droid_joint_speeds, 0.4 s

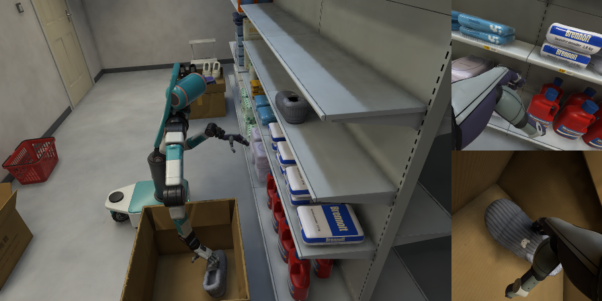R joints 23 66 -83 77 129 35 -41, 240 -506 113, -14 -19 -97, 98 -14 -12, 93, tips 15 -23 115, 22 124 106, 4 124 111, -13 122 109, -29 114 89. L joints 13 5 -28 144 -15 -66 73, 515 10 539, 44 -66 -60, -85 -52 -6, 93, tips 15 10 122, 21 -103 119, 4 -105 123, -13 -106 119, -28 -102 98. Torso joints 11. Camera 384 -1525 1559, 2 83 -56, 100 -6 -6

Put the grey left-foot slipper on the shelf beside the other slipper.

[-0.07, 0.14, -0.05, 0.28, 0.35, 0.04, -0.20, 0.00, 0.000, 0.000, 0.000, -0.001, -0.013, 0.009, 0.001, -0.012, 0.009, 0.001, -0.006, 0.003, 0.000, 0.000, 0.000, 0.00, 0.00, 0.00, 0.00, 0.00, 0.00, 0.00, 0.00, 0.000, 0.000, 0.000, 0.000, 0.000, 0.000, 0.000, 0.000, 0.000, 0.000, 0.000, 0.000, 0.000, 0.000, 0.000, 0.000]
